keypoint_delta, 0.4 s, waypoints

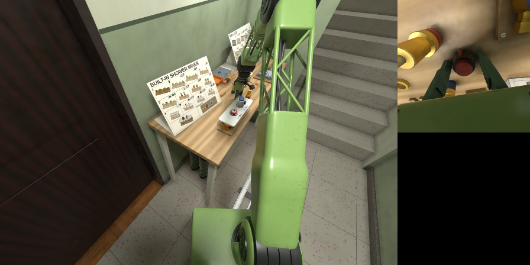R 273 634 865, 0 100 0, -57 0 -82, 58. Camera 641, 0 75 66, 100 0 0

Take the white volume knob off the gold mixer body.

R498436489
